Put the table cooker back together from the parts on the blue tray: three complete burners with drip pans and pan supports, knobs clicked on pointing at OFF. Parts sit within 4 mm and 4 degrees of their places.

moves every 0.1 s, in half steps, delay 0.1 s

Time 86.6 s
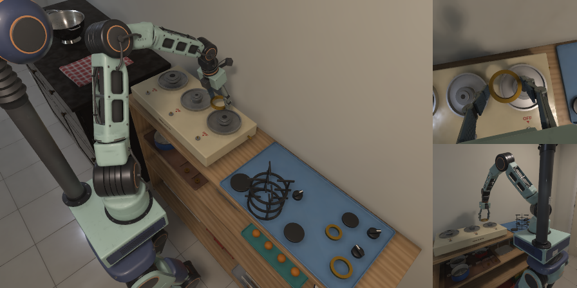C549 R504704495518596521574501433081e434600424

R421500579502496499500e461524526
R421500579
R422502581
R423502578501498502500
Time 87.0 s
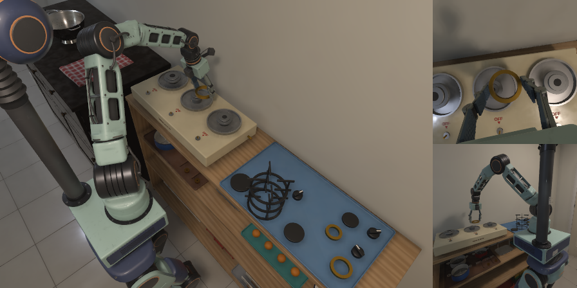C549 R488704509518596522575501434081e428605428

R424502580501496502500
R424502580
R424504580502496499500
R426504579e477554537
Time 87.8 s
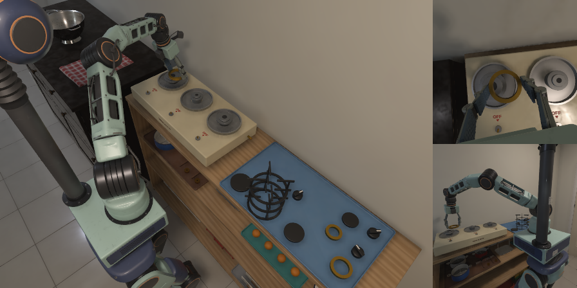C549 R453706544517596522577501437081e419629445

R485502520
R491502510
hold
hold
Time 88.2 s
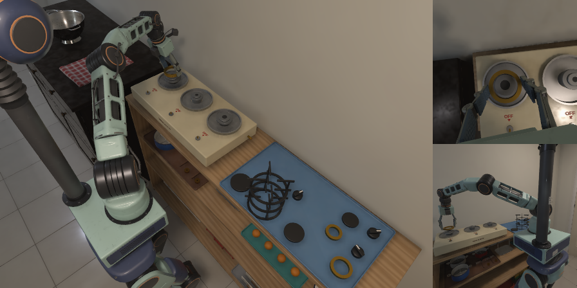C549 R450707548516596522577502437081e420632447

hold
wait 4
R498508501
R497516499
R499522498
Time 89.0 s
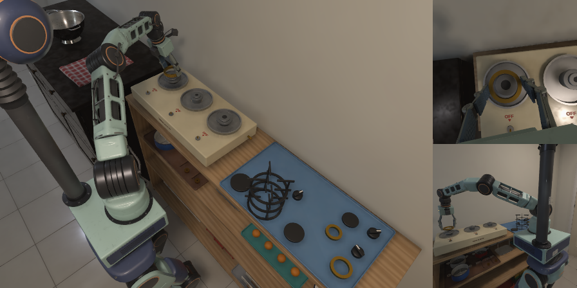C549 R450708548516596523577502437081e419633447

R499520498
R500518500
R500514500
R500508500
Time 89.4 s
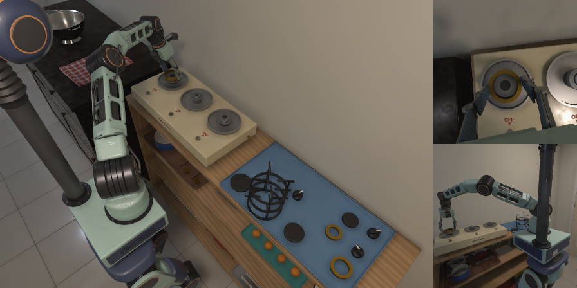C549 R450712548516596523578502437081e419633447

hold
hold
R500502500500500500512
hold
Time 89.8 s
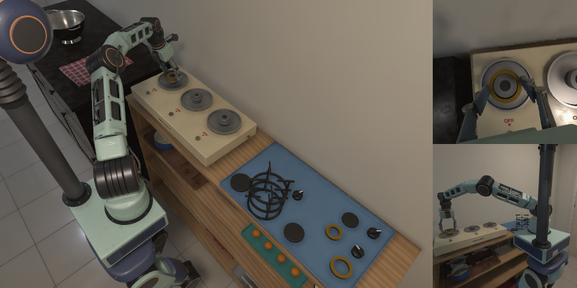C549 R450713548517596523578501437081e419634448

hold
hold
hold
hold
R500490500
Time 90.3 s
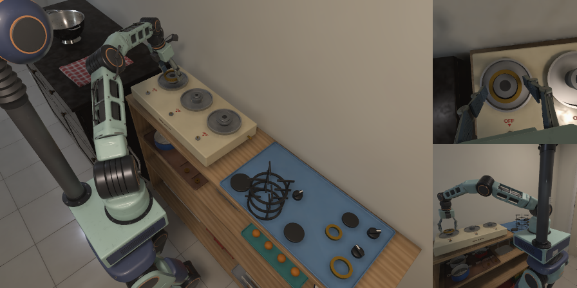C549 R450713548517596523578501437093e419634448

R502470499
R508456492
R518452481498500501500
R533454461
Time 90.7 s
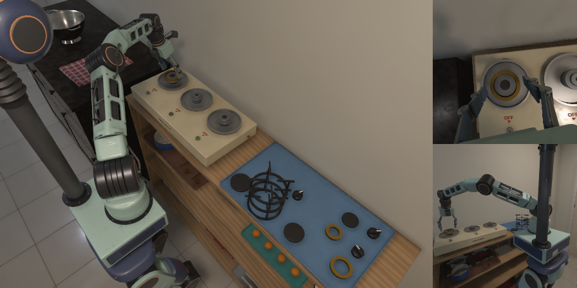C549 R451706547517596523578501437093e420629446

R551458442498502501500
R561464429
R565472425498502501500e507440457
R568480422496502502500e511448460
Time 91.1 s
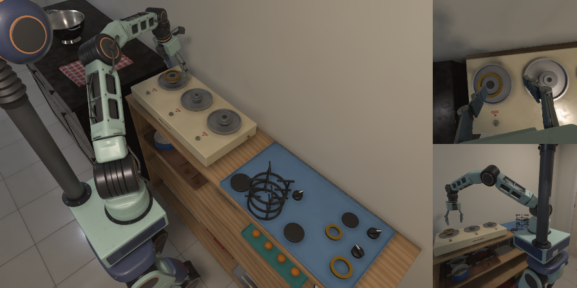C549 R462698534516596522577502436093e421615436

R570484421496502502500e516452462
R572488420496502502500
R570492421
R570494421496504502500
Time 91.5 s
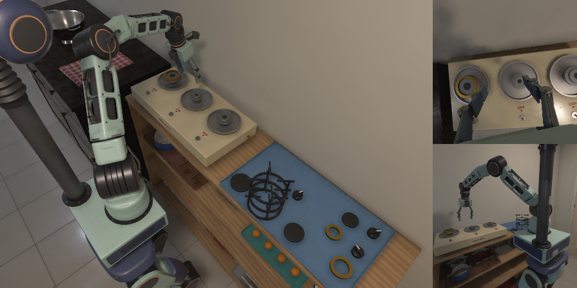C549 R478695517515597520576502436093e426604428

R570494421
R570496421
R569498419496502502500e525478472
R571500418496504502500
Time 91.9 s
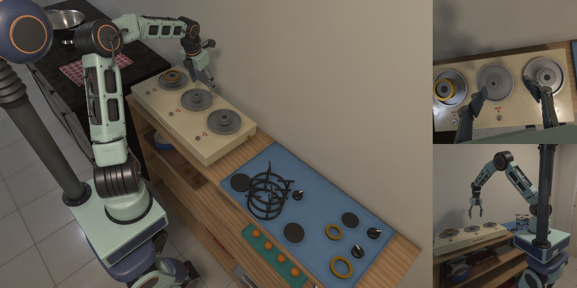C549 R493694500515597519575502434093e432598420

R570500421
R572500420496502502500
R570500421496502502500
R570502421496504502500e529490483
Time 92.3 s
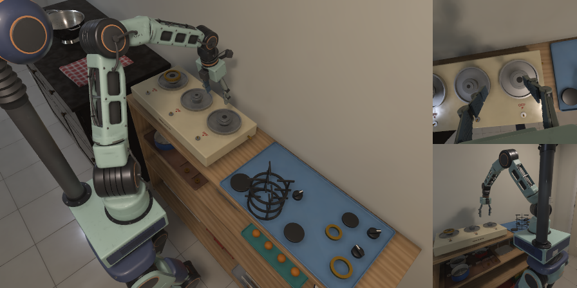C549 R509694482513598517574502433093e440594414

R569504419e529494487
R568504422498502501500e532496488
R570504421498502501500
R570504421496504502500
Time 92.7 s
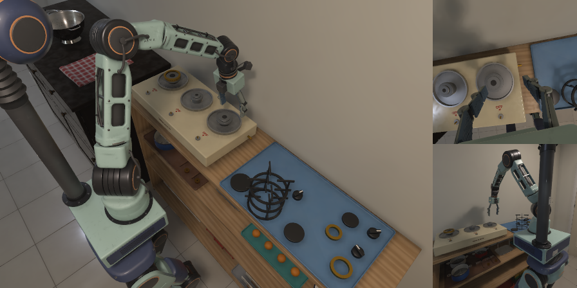C549 R523694467513598516573502432093e445593412

R569506419
R568508422498502501500
R568508422498502501500e542510501
R572508420496504502500
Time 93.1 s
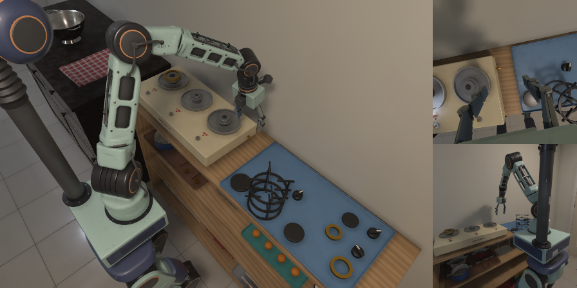C549 R540696447512598514572502430093e457594410

R570508421
R567510420498502501500
R567510420498502501500
R569512419498502501500
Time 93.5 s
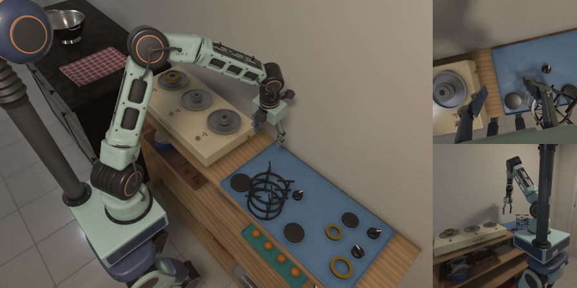C549 R556698430511599513570501429093e469597409

R569514419498504501500e559526496
R567514420e559530496
R566516422498502501500
R567518420498502501500
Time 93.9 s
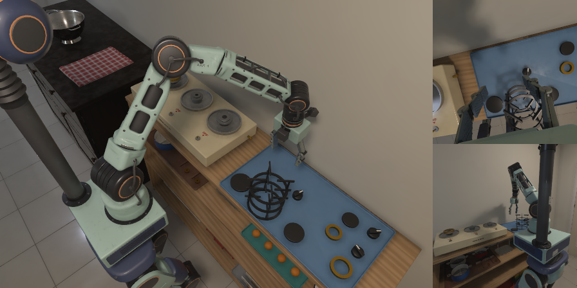C549 R571701412510599511569501428093e483604407

R565520421498502501500
R565522421497502499476
R564524421497502499500
R563528420498504501500e564552467
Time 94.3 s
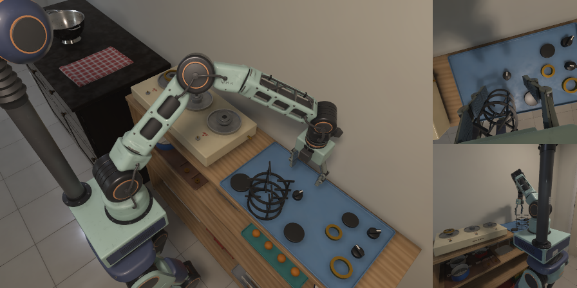C549 R584705397509599510568501427093e494610402

R561532420e563556464
R559540421498502501500
R556544423
R553548426
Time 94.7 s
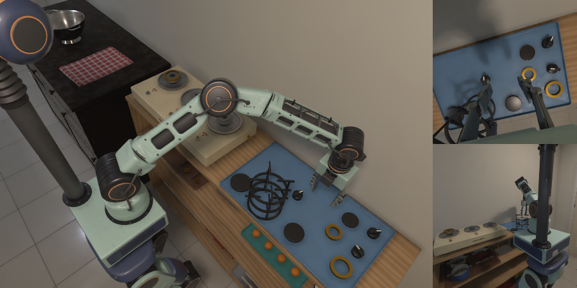C549 R598712379508599509567501426069e509623393

R543550435499502498500
R533546450
R520538467
R511524480
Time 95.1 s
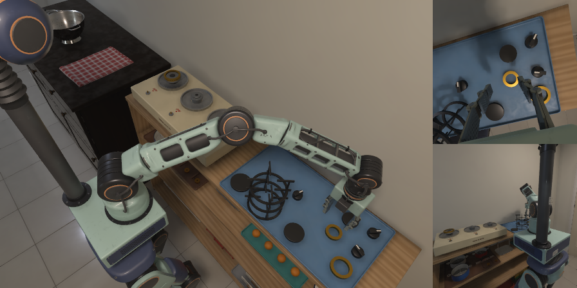C549 R607722365507599508566501425069e519636382

R505514491
R503508497498500501500
hold
R500500500
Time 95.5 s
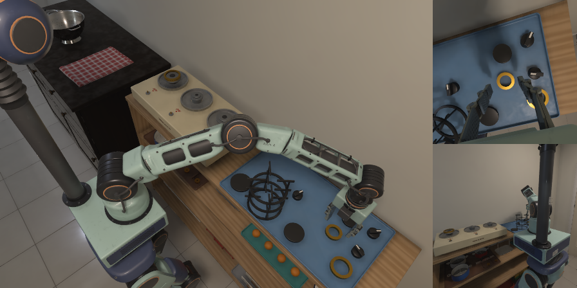C549 R609726362507599508566501425069e521639380

hold
hold
hold
R498522501
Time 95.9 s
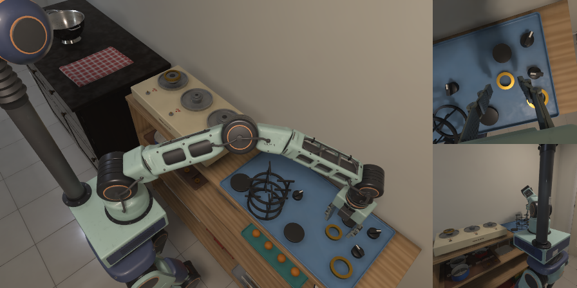C549 R609726362507599507566501425069e521639380

R497544499
R498550501
R500542500
R497528499
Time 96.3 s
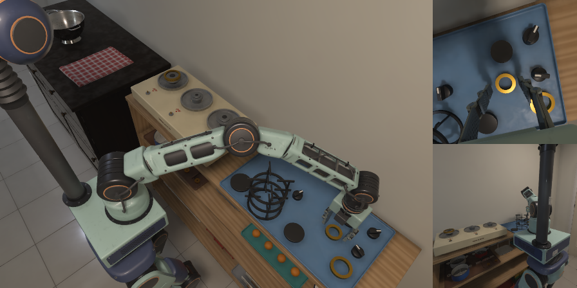C549 R609735362507599508566501425069e522642380

R499518498e501510508
R500508500
hold
hold
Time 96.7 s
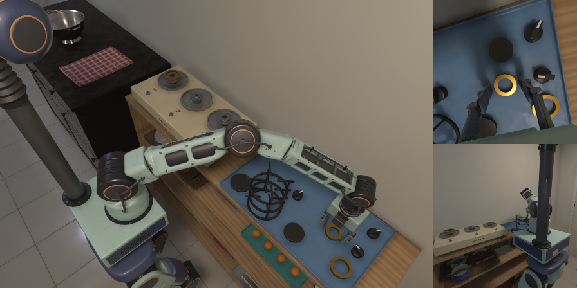C549 R608738362507599508566501425069e522644381

R500498500500500500460
R500500500500500500460
R500500500500500500460
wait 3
R500500500500500500460
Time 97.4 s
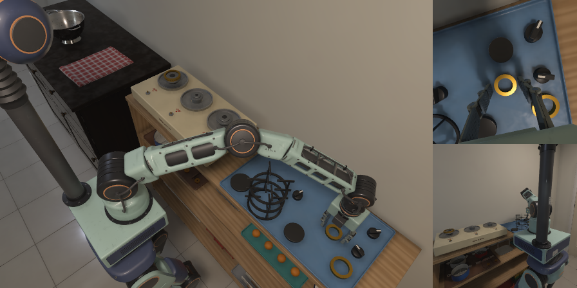C549 R608738362507599508566501425058e522644381

R500500500500500500490
R500500500500500500490
R500500500500500500490
hold
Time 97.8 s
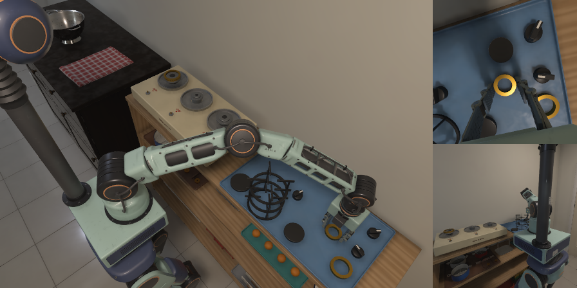C549 R608738362507599507566501425055e522644381

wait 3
R500486500
R499470503
R491454515
R482448528
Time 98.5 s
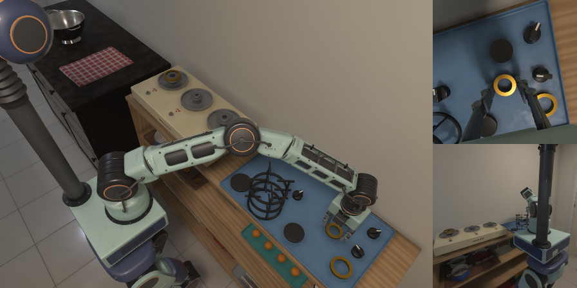C549 R608734363508599508566501425055e521640382

R468444547
R457444565
R451452577
R446460581e449448558
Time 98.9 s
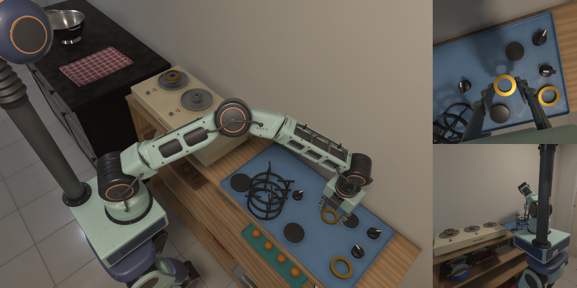C549 R600722374508599507566500425055e512626392

R444466582e445452557
R444468582
R442472582
R441474583
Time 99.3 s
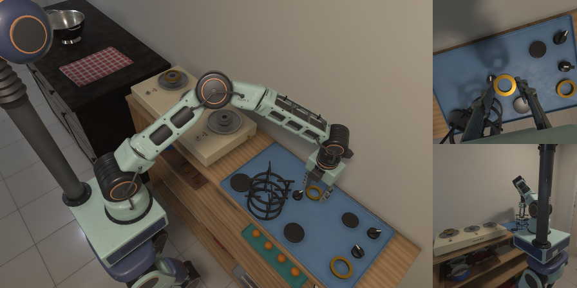C549 R588715392508599507566500425055e499616403

R439476584
R441478583e443472539
R441480583
R440482581
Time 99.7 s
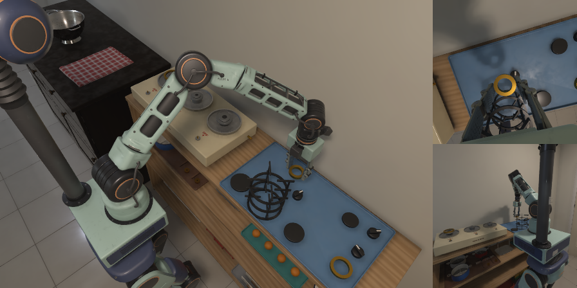C549 R576710409508599507566501425055e489610410

R438482582
R436482583
R434482584e443484523
R435484581
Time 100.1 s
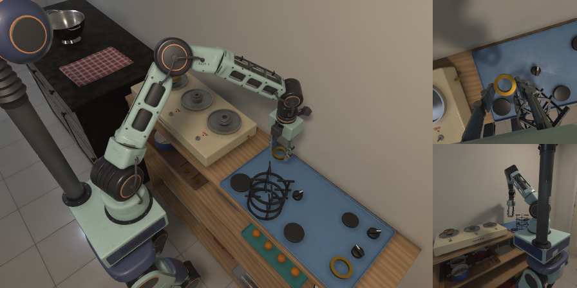C549 R562706427507599507566501425055e476604415

R435486579
R433486580
R432486578
R433486580e451496517
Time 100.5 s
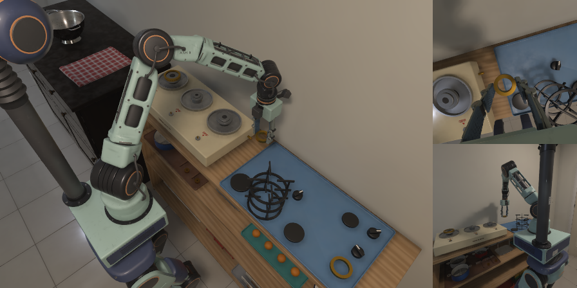C549 R545703446507599507566501425055e461601419

R432488578
R430490579
R429490577
R429490577
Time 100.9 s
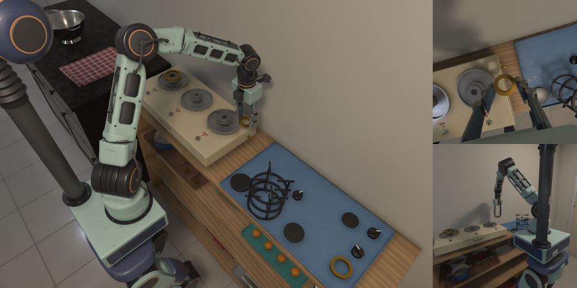C549 R532700462507600507566501425055e453600421

R427492578501500502500
R428494575e461512521
R428494575
R427496576
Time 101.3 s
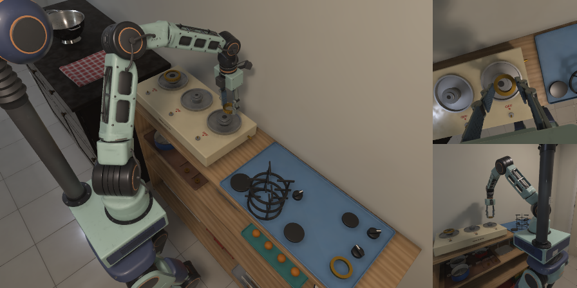C549 R516699478506600507566501425055e444601425

R428498575
R427502576
R428506574
R426510574e469530529
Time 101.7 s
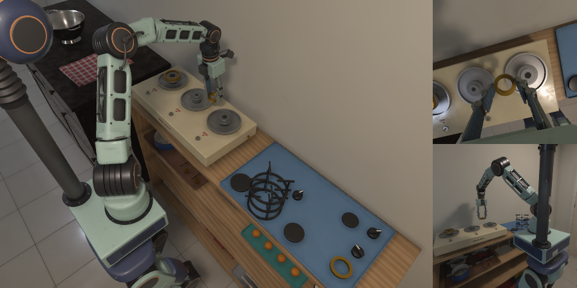C549 R498698497506600507566501425055e435606430

R434516569
R443522560
R461524539
R476522524
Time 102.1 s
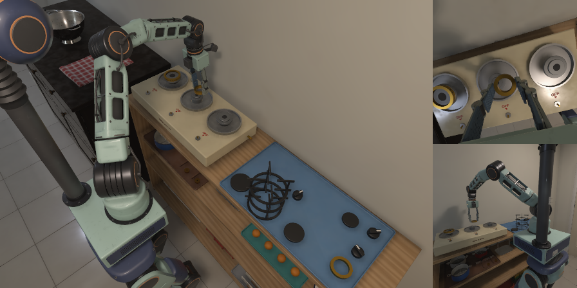C549 R484703511505600506566501425055e431613436

R488518512
R495512504
hold
hold
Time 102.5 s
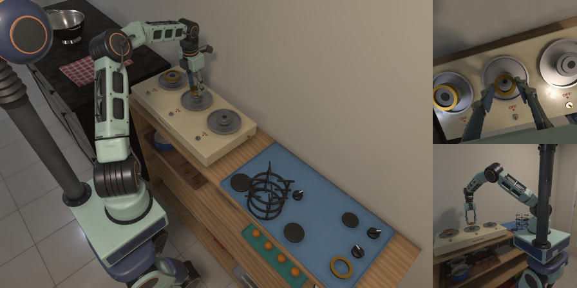C549 R481706513505600507566502425055e430614437

hold
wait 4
R500508500
R500518500
R500522500
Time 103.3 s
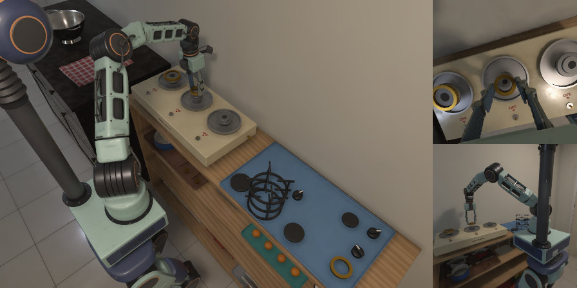C549 R481707513505600507566502425055e430614437

R500520500
R500518500
R500516500
R500510500
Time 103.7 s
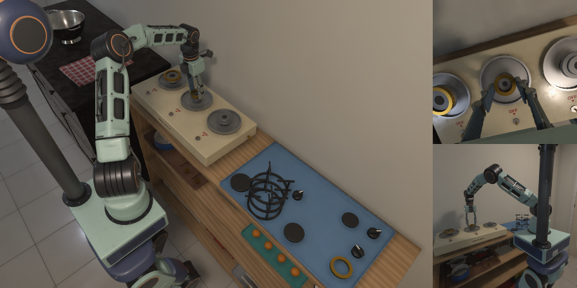C549 R481712513505600507566502425055e430616439

hold
hold
R500502500500500500512
hold
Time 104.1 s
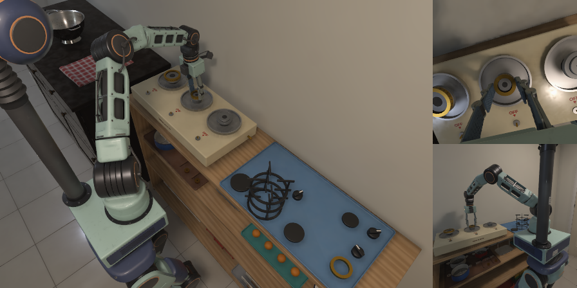C549 R481712513505600507566502425055e430616439

hold
hold
R500488500
R502468499
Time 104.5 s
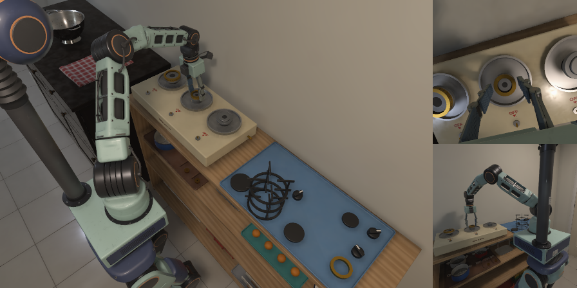C549 R481712513505600507566502425067e430616439

R507452490500502500500e496484486
R514448476500504500500
R525450458500506500500
R542452437500506500500
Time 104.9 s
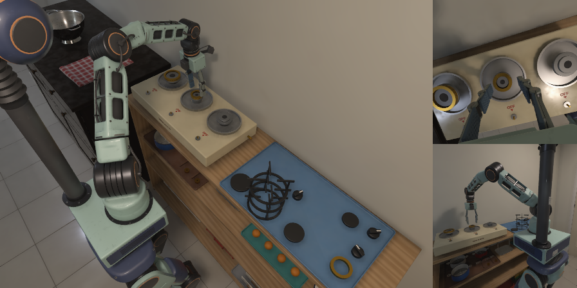C549 R483704511505600507565502424067e430613436

R551458423500508500500
R556466414498510501500
R557474411498510501500e512464462
R557480411498510501500e512470464
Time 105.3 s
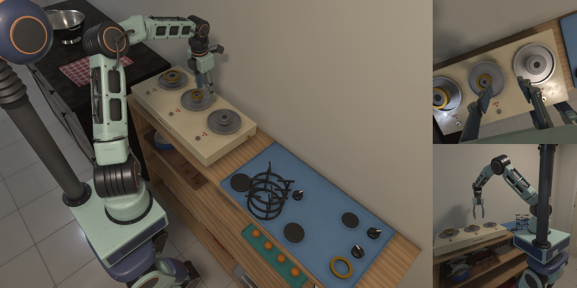C549 R495694492506600507559502420067e434601424

R559484411499510498500e516472462
R560486412499510498500e518474466
R561488410497510499500e520478467
R557490411498510501500e522482471
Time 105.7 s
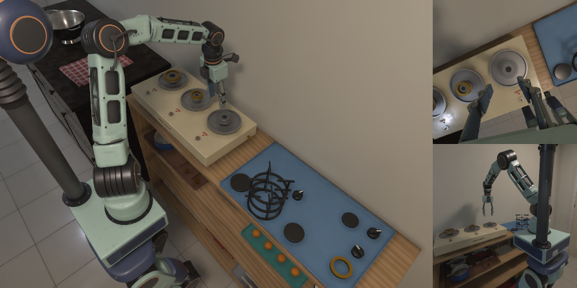C549 R507691475507600507554502416067e436596418

R559492411498512501500
R561492410499512498500
R560494412499510498500
R559496411498510501500
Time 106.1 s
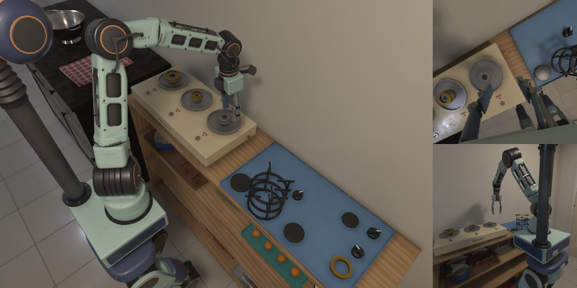C549 R521689453508600506546502411067e443591409

R561496410498512501500e528498490
R561498412499512498500e528500494
R558498413499512498500e532502494
R561498412500512500500e537504495
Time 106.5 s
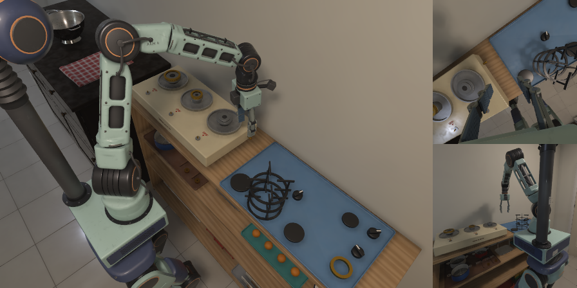C549 R535688434508600505538502408067e450591407

R561500412500510500500
R560502412497510499500
R560504412497512499500
R560504414499512498500
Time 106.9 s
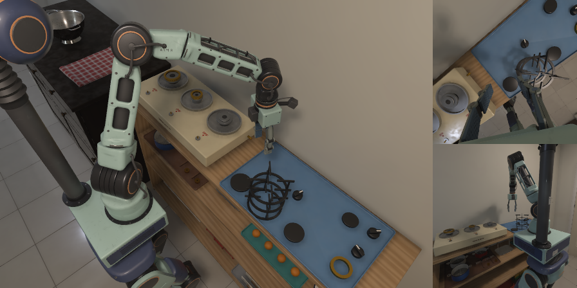C549 R549688414508600504530502405067e461593406

R560506414499512498500e555520500
R561508412499512498500e562524501
R562510413499512498500e565526493
R562512413499510498500e568528485
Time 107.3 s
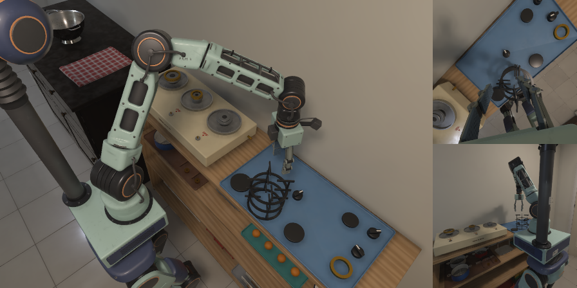C549 R562690395509600503521502402067e474598405

R562516413499510498500e569532483
R560518414499512498500
R559522415499512498500
R560526414499510498500
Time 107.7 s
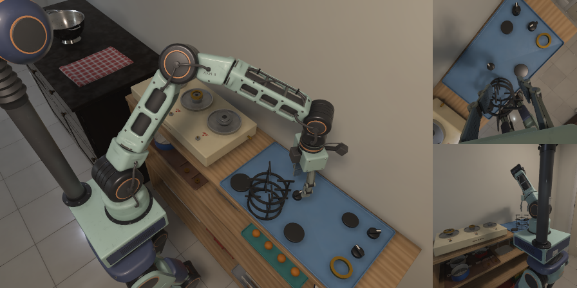C549 R576693376509600502513501401067e490605400

R559532417499510498500
R560536419499510498500e568552461
R557542420499510498515e567558459
R556550423499510498500
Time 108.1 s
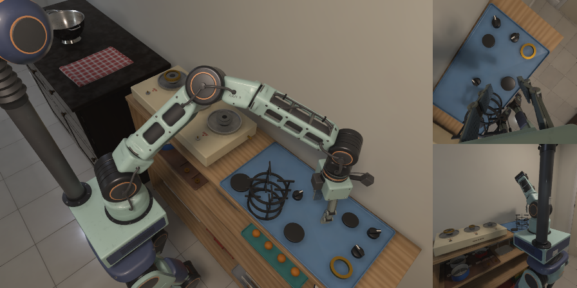C549 R588699360509600502507501400067e502614393

R553558426499510498500
R550564430499510498500
R546568436501510497500
R541566445501508497500
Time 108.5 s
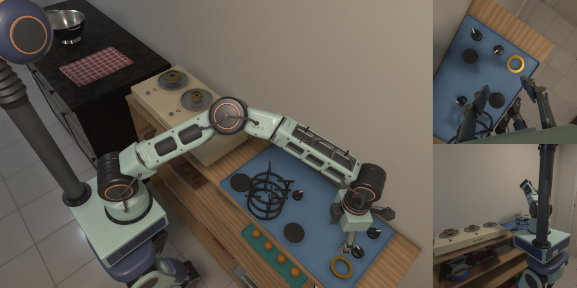C549 R601714342509600501498501400082e518632378

R532558458498506496500
R521542473498504496500
R514528487
R508516492499502498500
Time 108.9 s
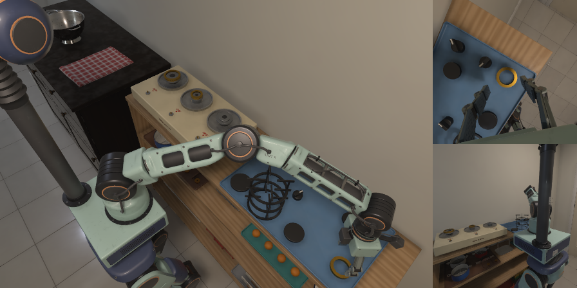C549 R606724334510600501494501400082e522640372

R503508497
hold
hold
R501500502
